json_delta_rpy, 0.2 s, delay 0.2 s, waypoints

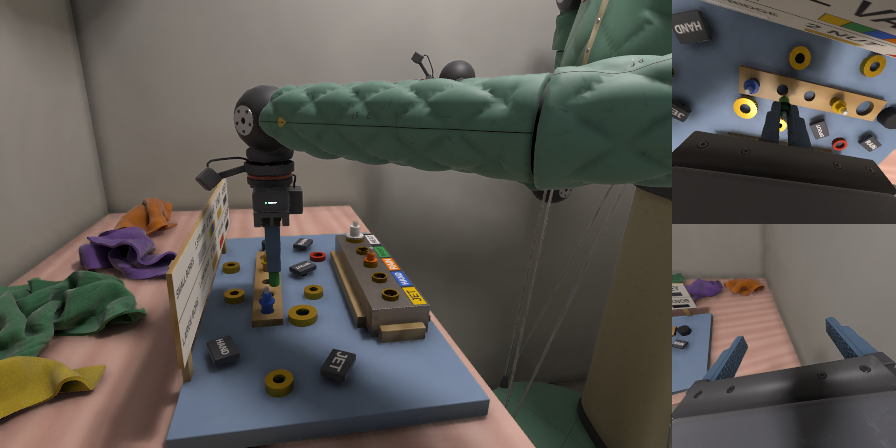R 595 -126 300, 93 -6 -37, 7 -94 34, 110. L 735 424 88, 0 0 -100, 29 -96 0, 12. Camera 577 941 322, 11 -94 -31, -99 -12 1

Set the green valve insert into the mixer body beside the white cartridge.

{"right": {"position": {"x": -0.3, "y": -0.1, "z": 0.1}}, "left": {"position": {"x": -68.7, "y": -58.6, "z": 38.0}, "rotation": {"roll": 0.1, "pitch": 0.3, "yaw": 0.0}, "grip": 0.08}}
